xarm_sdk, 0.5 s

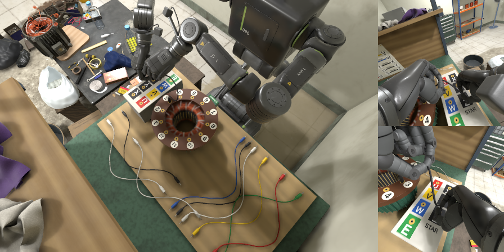R 486 -195 145, -7 42 -91, 99 10 -3, 0, tips 25 35 107, 19 54 106, 7 45 64, -10 42 57, -22 41 51. L 498 -143 246, 16 -38 -91, -99 0 -17, 0, tips 18 -42 106, 19 -51 107, 7 -45 63, -10 -43 56, -22 -42 51. Base. Camera 688 290 832, -23 -29 -93, -74 67 -2
right.set_servo_cartesian([485.7, -194.9, 145.5, -177.8, -25.0, 94.6])
right.set_gripper_position(0)
right.move_thumb(24.5, 34.9, 107.3)
right.move_index(19.1, 53.9, 106.3)
right.move_middle(6.7, 44.8, 63.5)
right.move_ring(-9.7, 42.3, 56.8)
right.move_little(-21.9, 41.1, 51.2)
left.set_servo_cartesian([498.4, -143.0, 246.2, -169.3, -21.7, -93.9])
left.set_gripper_position(0)
left.move_thumb(18.2, -41.7, 105.8)
left.move_index(19.5, -50.7, 107.0)
left.move_middle(6.6, -44.8, 62.9)
left.move_ring(-10.0, -42.9, 56.0)
left.move_little(-21.8, -41.9, 51.1)
base.move(0.0, 0.0, 0.0)

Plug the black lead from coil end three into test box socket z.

right.set_servo_cartesian([483.0, -194.2, 144.1, -177.7, -24.9, 94.6])
right.set_gripper_position(141)
right.move_thumb(16.7, 25.6, 106.7)
right.move_index(16.7, 68.0, 107.3)
right.move_middle(5.7, 43.8, 74.2)
right.move_ring(-9.7, 40.4, 65.6)
right.move_little(-21.3, 39.6, 58.3)
left.set_servo_cartesian([497.5, -142.5, 246.8, -169.3, -21.8, -94.0])
left.move_thumb(20.0, -56.2, 95.6)
left.move_index(22.4, -36.7, 96.7)
left.move_middle(6.6, -44.6, 62.6)
left.move_ring(-10.1, -43.1, 55.8)
left.move_little(-21.2, -41.2, 52.0)
base.move(-0.1, 0.0, 0.0)
